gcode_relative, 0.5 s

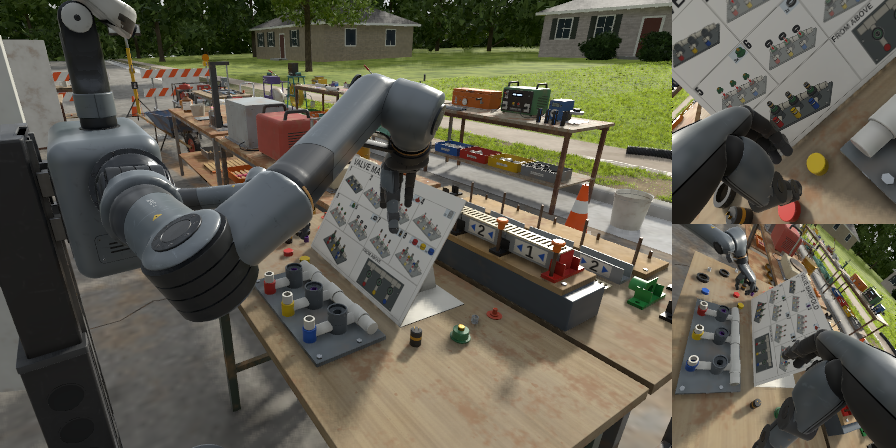R 462 -364 390, 0 0 -100, 58 81 0, 96, tips 17 -13 122, 29 106 123, 6 107 125, -18 107 121. L 553 227 96, 0 0 -100, -99 17 0, 31, tips 17 -23 124, 26 -70 125, 6 -71 125, -13 -40 67. Base. Camera 4 -903 665, 49 78 -39, 85 -53 0

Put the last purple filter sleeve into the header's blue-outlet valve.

T2 G91 G1 X63.6 Y86.1 Z-7.9 A-0.4 B0.3 C18.4 S30.8
